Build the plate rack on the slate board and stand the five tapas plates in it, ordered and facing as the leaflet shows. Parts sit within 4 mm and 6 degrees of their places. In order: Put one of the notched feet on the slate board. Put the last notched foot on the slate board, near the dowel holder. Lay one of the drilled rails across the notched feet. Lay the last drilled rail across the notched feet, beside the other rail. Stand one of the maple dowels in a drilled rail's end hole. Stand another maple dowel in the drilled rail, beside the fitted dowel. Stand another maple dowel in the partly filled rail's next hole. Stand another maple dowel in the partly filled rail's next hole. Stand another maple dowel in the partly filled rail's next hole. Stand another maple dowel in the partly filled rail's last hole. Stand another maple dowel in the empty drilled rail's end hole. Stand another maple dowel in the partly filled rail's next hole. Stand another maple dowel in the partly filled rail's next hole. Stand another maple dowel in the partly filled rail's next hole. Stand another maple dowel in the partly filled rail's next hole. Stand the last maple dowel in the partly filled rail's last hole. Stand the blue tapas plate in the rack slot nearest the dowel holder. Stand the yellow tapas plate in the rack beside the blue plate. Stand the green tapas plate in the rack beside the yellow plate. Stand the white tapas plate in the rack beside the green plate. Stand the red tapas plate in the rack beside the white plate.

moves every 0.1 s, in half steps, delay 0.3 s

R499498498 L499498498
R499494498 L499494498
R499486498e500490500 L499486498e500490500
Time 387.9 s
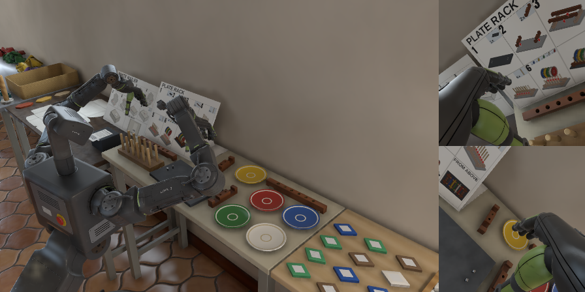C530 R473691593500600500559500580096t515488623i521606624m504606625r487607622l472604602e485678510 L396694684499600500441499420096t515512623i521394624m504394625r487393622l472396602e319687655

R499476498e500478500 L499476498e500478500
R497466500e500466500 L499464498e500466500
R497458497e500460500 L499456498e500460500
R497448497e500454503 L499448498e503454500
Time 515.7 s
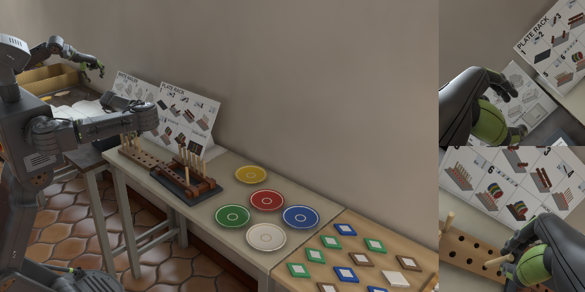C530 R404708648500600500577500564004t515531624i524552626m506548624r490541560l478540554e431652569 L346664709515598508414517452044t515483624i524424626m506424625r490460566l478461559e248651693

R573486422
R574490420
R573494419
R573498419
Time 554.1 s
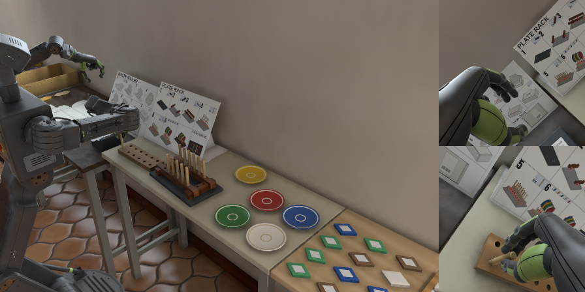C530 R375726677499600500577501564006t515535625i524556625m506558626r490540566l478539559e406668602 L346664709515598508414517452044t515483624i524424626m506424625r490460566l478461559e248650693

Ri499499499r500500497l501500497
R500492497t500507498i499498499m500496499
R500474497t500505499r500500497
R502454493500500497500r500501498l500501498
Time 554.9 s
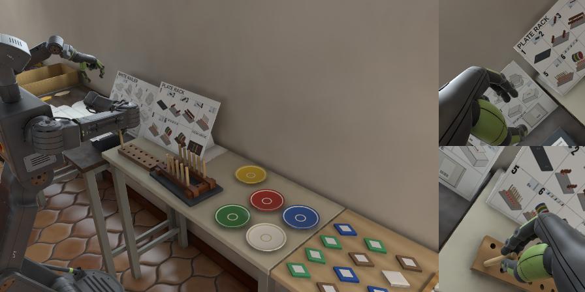C530 R376719677500600500577500564004t515536625i524553625m507557626r490540562l479540556e406665602 L346664709515598508414517452044t515483624i524424626m506424625r490460566l478461559e248650693

R574464426m499496498e564488421
R575468425t500506498r500500499 Le500502500
R575474425
R575480425
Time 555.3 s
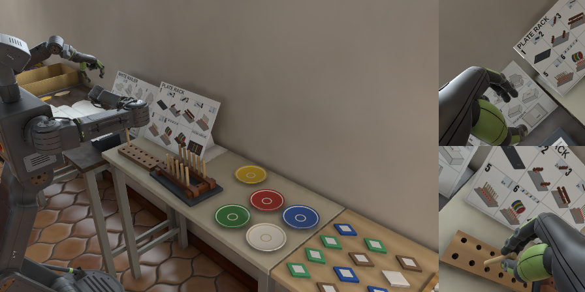C530 R388708664500600500577500564004t515536625i524553625m507557626r490541561l478540555e418658591 L346664709515598508414517452044t515483624i524424626m506424625r490460566l478461559e248650693

R575482425
R576492422500500500500t500504499
R577496424
R577502424
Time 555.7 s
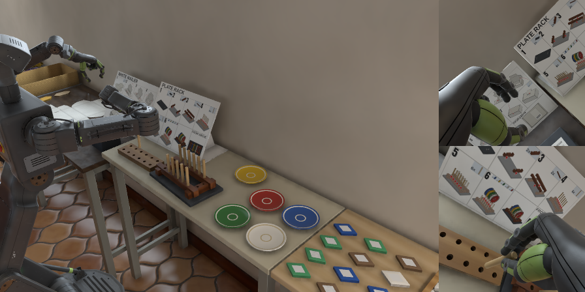C530 R405703648500600500577500564003t515537624i524553625m506557626r490541560l478540555e430656571 L346664709515598508414518452044t515483624i524424626m506424625r490460566l478461559e248651693

R575508425t499504499i500499500
R572514427
R558522442
R539528460t499505498i499499499
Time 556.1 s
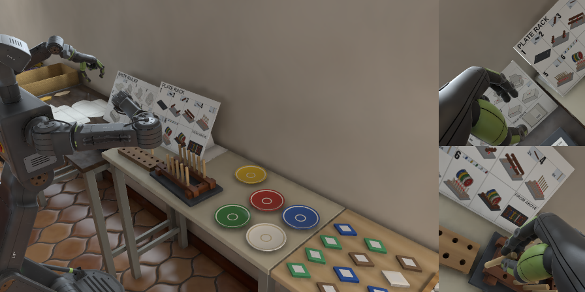C530 R422703631500600500577500564003t515536625i524553625m506557626r490541560l478540555e435656548 L346664709515598508414517452044t515483624i524424626m506424625r490460566l478461559e248651693

R520520481
hold
Rt500504499
hold
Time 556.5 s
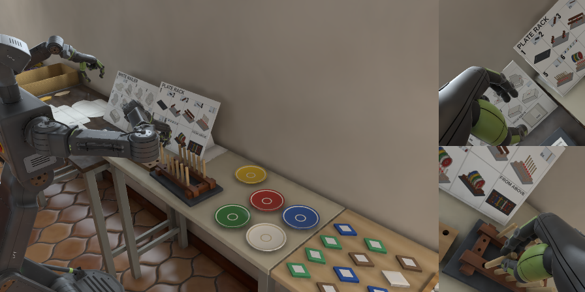C530 R433709620500600500577500564003t515537624i524553625m506557626r490541560l478540555e435658530 L346664709515598508414517452044t515483624i524424626m506424625r490460566l478461559e248651693

hold
hold
R503506500
R507514502
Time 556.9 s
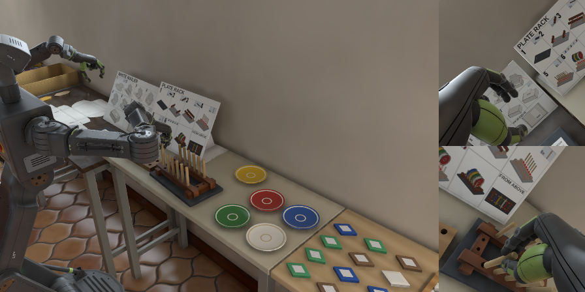C530 R433709620500600500577500564004t515536624i523553625m506557626r490541560l478540555e435659530 L346664709515598508414517452044t515483624i524424626m506424625r490460566l478461559e248651693

R506516501
R500514500
R499514498
R497514497
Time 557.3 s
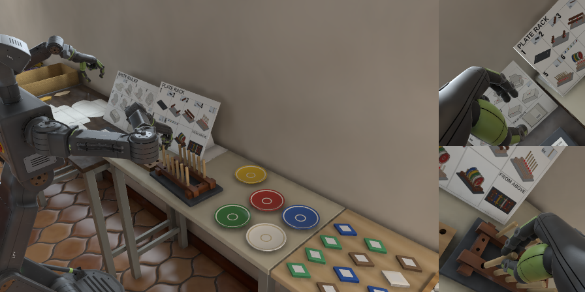C530 R434711621500600500577500564003t515536624i523553625m506557626r490541560l478540555e435659530 L346664709515598508414517452044t515483624i524424626m506424625r490460566l478461559e248651693

R497516497
R499520498
R500520497
R500516497
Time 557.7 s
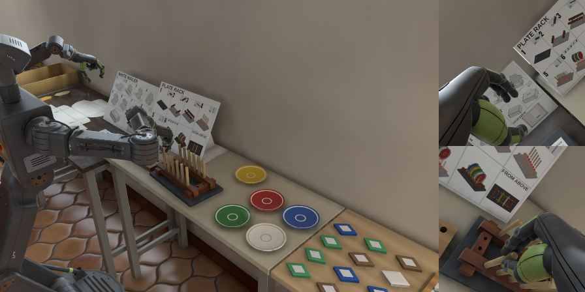C530 R434714621500600500577500564003t515536624i523553625m506557626r490541560l478540555e435661530 L346664709515598508414517452044t515483624i524424626m506424625r490460566l478461559e248651693

hold
R499500498
hold
hold
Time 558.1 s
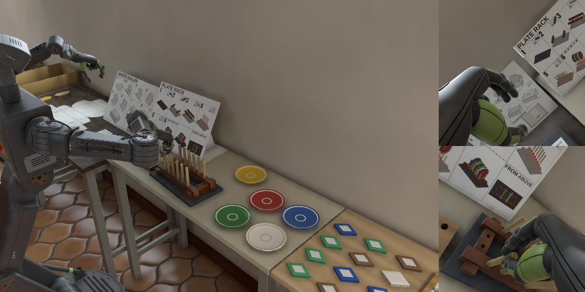C530 R434719621500600500577500564003t515536624i523553625m506557625r490541560l478540555e435663530 L346664709515598508414517452044t515483624i524424626m506424625r490460566l478461559e248651693

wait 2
Rt499502499i500500501m500498499 L512508483501506502500t500495500i500505500m500505500
Rt501500500i500499500m500499500 L526520466505514503500
R500498497t500498500i500502500m500502500 L540534448508522504500i500505500
Rt500496500i500504499m500505500 L550542438508528504500t500497500i500506500m500504500
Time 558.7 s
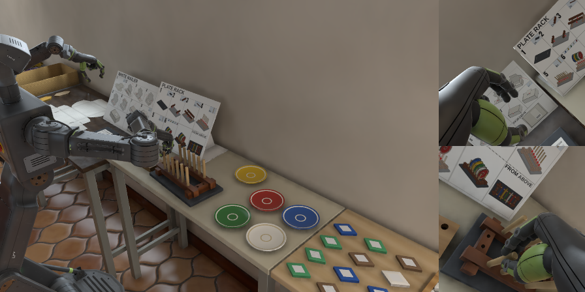C530 R434719621500600500577500564003t515536624i523553625m506557625r490541560l478540555e435663530 L346664709515598508414517452044t515483624i524424626m506424625r490460566l478461559e248651693

Rt500490500i501514500m500511500r500500502l500500501 L555544434509530505500t500497500i500505500m500504500
R499494498t500484500i500520500m500517500l500500502 L555546431509530505500t500497500i500506500m500504500
R499480498t500488500m500512500r500500503 L554544430510528502500t500497500i500506500m500504500
R500464497l500500502 L552544431510528502500t500497500i500506500m500504500e557510515
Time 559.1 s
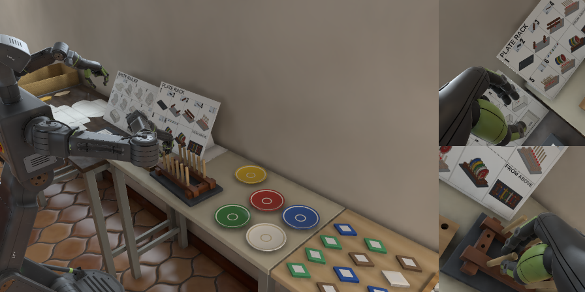C530 R434719621500600500577500564008t515534624i523555625m506559625r490541560l478540555e435663530 L354671700514598511407517466033t515478624i524430626m506429625r490460566l478461559e253652695

R506452498497504505500r500500502 L553544433510530502500t500496500i500506500m500504500e560510513
R513448497493510511500r500500502l500500502 L552546434511530501500t500496500i500506500m500504500
R522454495490516516500 L552548434511530501500t500496500i500506499m500504500
R531460493488520520500r500500502l501500501e504472515 L552544434511528501500t500496500i500506499m500505500
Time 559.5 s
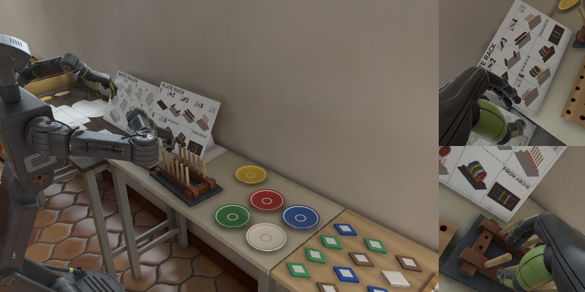C530 R435715621500600500577500564039t515520624i523574625m506574626r490541563l478540557e435661530 L366681685514598515402516489023t515474624i524438626m506434625r490460566l478461559e265655698

R533464493488520523500r500499501 L550544435510528500500t500496500i500505500m500505500
R533464493489520522500r500499501l501499501 L547542438509526498500t500496500i500504500m500505500
R531464493491520523500 L537532451507522499500t500496500m500505500
R529464491492520522500 L523520465504516499500t500496500m500505500
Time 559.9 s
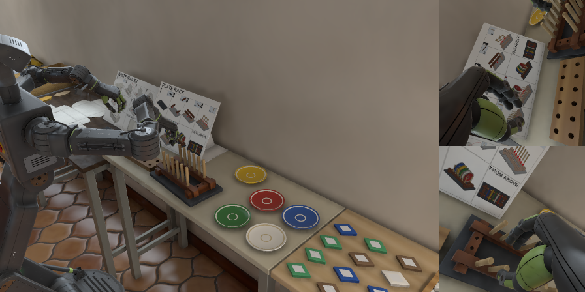C530 R439705620488599494583513555040t515519624i523575625m506574626r490541565l478540559e435656532 L378691671516597520402514512012t515470624i524445625m506440625r490460566l478461559e280659699

R523472494493514516500 L509508482503508497500t499496500m500505500
R513480497496510511500 L501502494t499496500
R504488499 Lt500496500
Lt500495500
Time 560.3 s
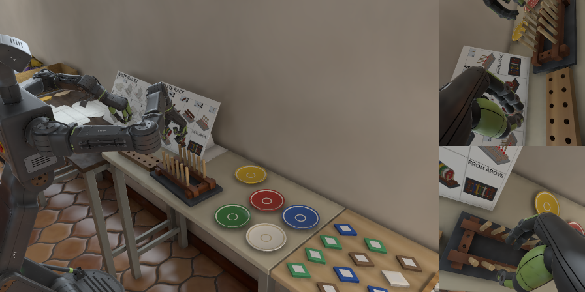C530 R446698618470595490586532540040t515519624i523575625m506574626r490540566l479539560e435652535 L387699660520595522405513529002t516465624i524449625m506446625r490460566l478461559e291663698

Lt500497500
Lt500496499i499502500m500503499
Lt501491497i499505499m499505498r500500498l500500498
Lt501487495i498507498m499507497r500500497l501500497
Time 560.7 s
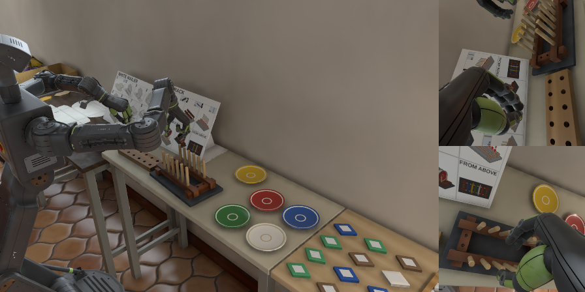C530 R448696617464593490586537536040t515519624i523575625m506574626r490540566l479539560e435651537 L387699660521595522406514530000t515460624i524449625m506449625r490460566l478461559e291663698

L496498501t500496499i499503499m500502499r500500497
R496498501 L494496502i499501499r500500497l501499498
Lr500500497l500500498
Lt501497499m500501499r500499498l500499498
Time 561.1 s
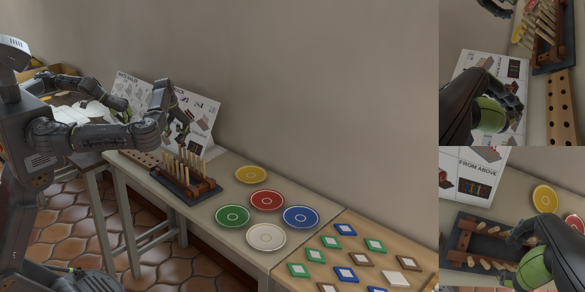C530 R448696617465593490586536536040t515519624i523575625m506574626r490540566l479539560e435651537 L387699660521595522406514530000t515458624i524450625m506451625r490460564l479461558e291663698

Lt501496499l500500499
hold
B501498500
B503494499
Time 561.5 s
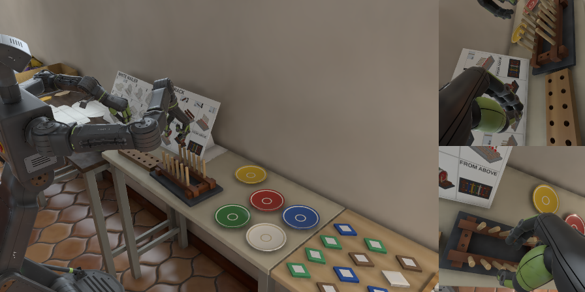C530 R447696618465593490586536536040t515519624i523575625m506574626r490540566l479539560e436651537 L387699660521595522406514530000t515459624i523450625m506450625r490460561l479460555e291663698

B507487497
B512479496
B516471495
B519465493
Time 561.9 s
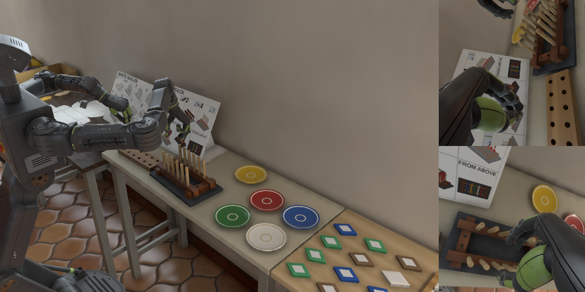C530 R449695617465593490586536536040t515519624i523575625m506574626r490540566l479539560e437651536 L388699660521595522406514530000t515458624i523449625m506449625r490459561l479460555e292663698

B521459492
B524454491
R495496497500500500500 B527449491
R497498497 L499498498 B529446490
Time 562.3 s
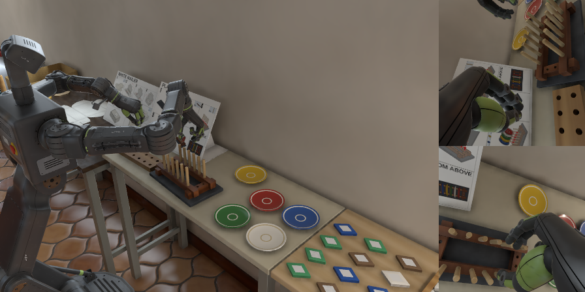C530 R464696610464593491587536534040t515519624i523575625m506574626r490540566l479539560e449652531 L405699654521595522406514532000t515458624i523449625m506449625r490459561l479460555e307663694

B531442489
B532440488
B533438488
B533437488
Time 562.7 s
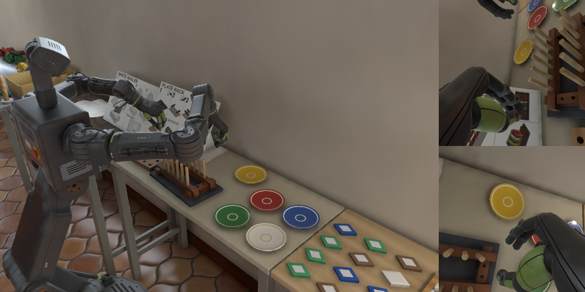C530 R489696597464593492588537531040t515519624i523575625m506574626r490540566l479539560e471651519 L431699643522595521407514534000t515458624i523449625m507449625r490459561l479460555e333663687

B533437488
B532439488
B531441489
B530444490
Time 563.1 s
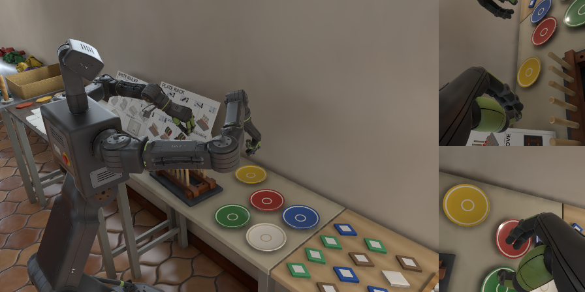C530 R519696581464593493589537528040t515519624i523575625m506574626r490540566l479539560e497651504 L463699629523595520408514538000t515458624i523449625m507449625r490459561l479460555e366663676

B528447490
B525452490
B523457492
L494498499500500500500 B520463493
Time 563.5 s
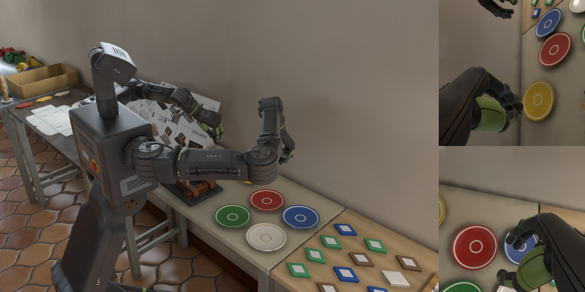C530 R547696565463593495590537525040t515519624i523575625m506574626r490540566l479539560e523651488 L492699614523595520410514541000t515458624i523449625m507449625r490459561l479460555e397663665

L494498502 B517468494
B513475495
B509483497
B506490498
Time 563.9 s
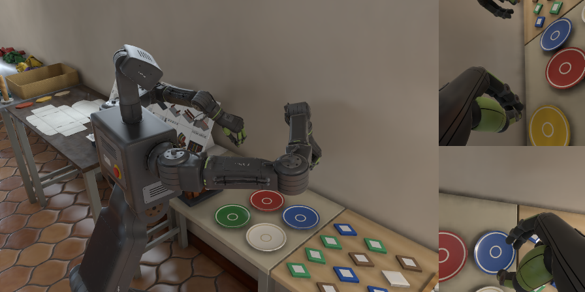C530 R566696553463593495590537523040t515519624i523575625m506574626r490540566l479539560e541651476 L512699603523595519411513543000t515458624i523449625m507449625r490459561l479460555e420663656

hold
hold
hold
hold
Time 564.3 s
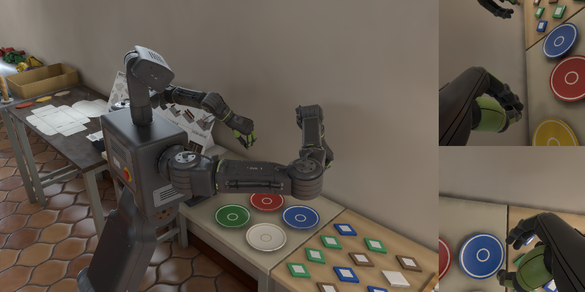C530 R573696548463593496590537522040t515519624i523575625m506574626r490540566l479539560e549651470 L520699599524595519411513544000t515458624i523449625m507449625r490459561l479460555e429663652

hold
hold
hold
hold
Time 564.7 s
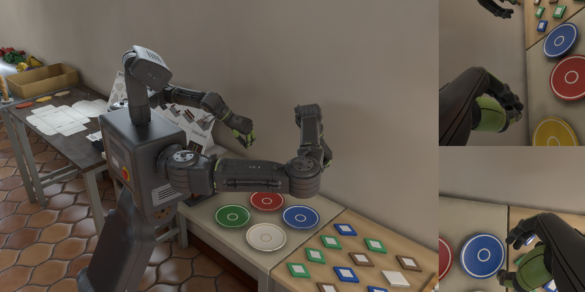C530 R572696549463593496590537522040t515519624i523575625m506574626r490540566l479539560e549651470 L519699600524595519411514544000t515458624i523449625m507449625r490459561l479460555e430663652

hold
R504516499499504506500 L508512481503508497500
R515538496499510511500 L522526458506518498500
R523560494500516518500 L537540438509526498500
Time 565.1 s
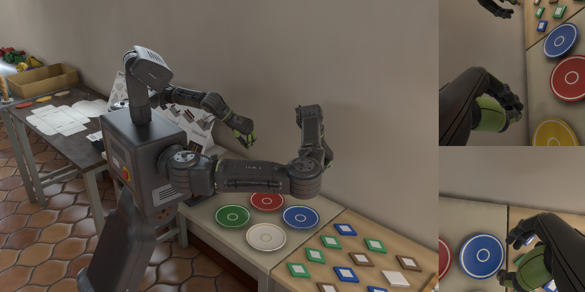C530 R573696548463593496590537522040t515519624i523575625m506574626r490540566l479539560e549651470 L520699600524595519411513544000t515458624i523449625m507449625r490459561l479460555e430663652

R529574491499518524500 L545548426511530494500
R531580490500520526500 L546552418511532494500
R529580491502520524500 L545552419511534494500
R526578491503520523500 L543552420511534491500e562522456
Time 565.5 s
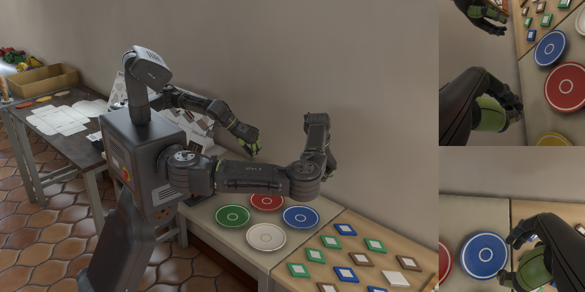C530 R576706548453588499587546514040t515519624i523575625m506574625r490540566l479539560e549655472 L526706590528594520419513557000t515458624i523449625m507449625r490459561l479460555e438666649

R525574492502518522500 L543552420510534490500
R519558495501514517500 L544552422508534491500
R513540497502510512500 L544552422507534489500
R506518498502506506500 L543550423507534489500
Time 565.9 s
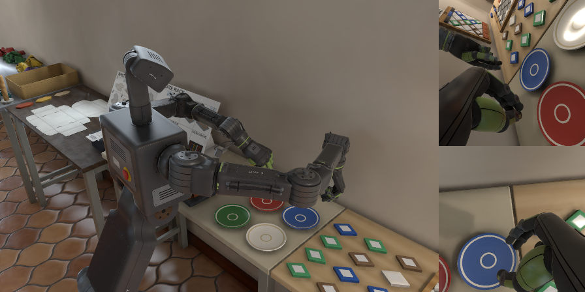C530 R582723545438578508578562503040t515519624i523575625m506574626r490540566l479539560e550663476 L537718572538591519436511576000t515458624i523449625m507449625r490459561l479460555e452672640

L541548427507532489500
L533538442505524491500
L522526461502518493500
L510512481
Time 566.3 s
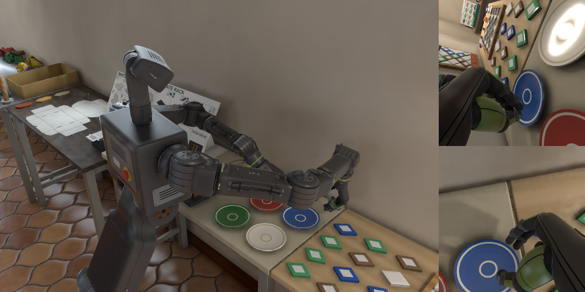C530 R585731545432572513573569499040t515519624i523575625m506574625r490540566l479539560e549668481 L547729555548587513458509590000t515458624i523449625m507449625r490459561l479460555e464677628

hold
L496498501499500498500
hold
hold
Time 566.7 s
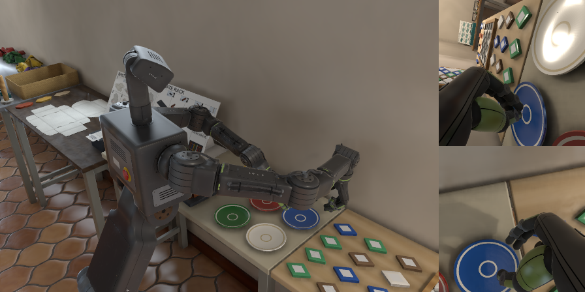C530 R585731545432572513573568499040t515519624i523575625m506574625r490540566l479539560e549668481 L552734547552585509468509594000t515458624i523449625m507449625r490459561l479460555e470678620

R497496490 L496518495
R497494484 L494536492
R495494488 L494538492
L495528497
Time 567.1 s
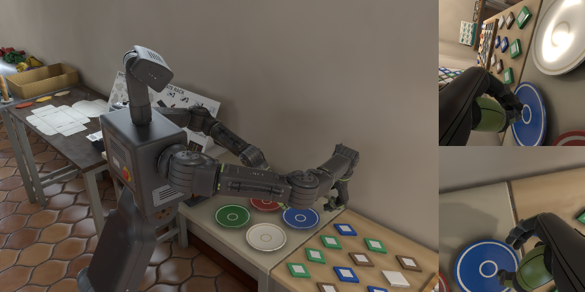C530 R585731545432572513573568499040t515519624i523575625m506574625r490540566l479539560e549668481 L552735547553584509469510594000t515458624i523449625m507449625r490459561l479460555e470678620

L494520499
L493514501
L491514502
L491516502
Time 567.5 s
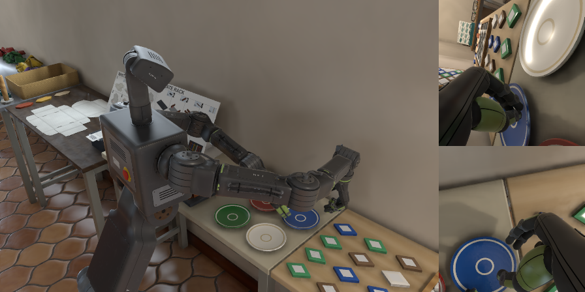C530 R585731543432572513573568499040t515519624i523575625m506574625r490540566l479539560e549668478 L552743546553584509468510594000t515458624i523449625m507449625r490459561l479460555e470683617

hold
hold
R488508502499500498500t500504500i500498501m500496500
R478518505t500505500i500496501m500495500
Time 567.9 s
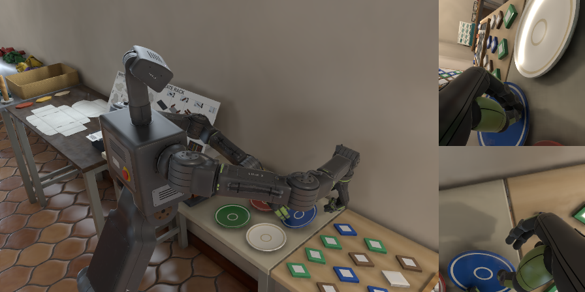C530 R585730543432572513573568499040t515519624i523575625m506574625r490540566l479539560e549668478 L551744546553584509469510594000t515458624i523450625m506449625r490459561l479460555e469685617

R475522505t500505500i500496500m500495500
R475522505499500498500t500505500i500494500m501495500
R475520505t500504500i500494500m501495500 Lt500497498i500501500
R480516504t500504500i500495500m500495500
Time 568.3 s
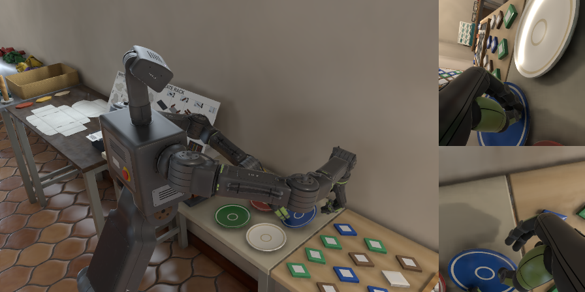C530 R582733543433573513573568498033t515523624i523572626m506570626r490540566l479539560e549669478 L551744546553584509469510594000t515458625i523450625m506449625r490459561l479460555e469685617

R488508502t500504500i500494500m500494500
Rt500505500i500494500m500494500 L497506503
R497498500t500504500i500494500m500494500
Rt500505500i500494500m500494500
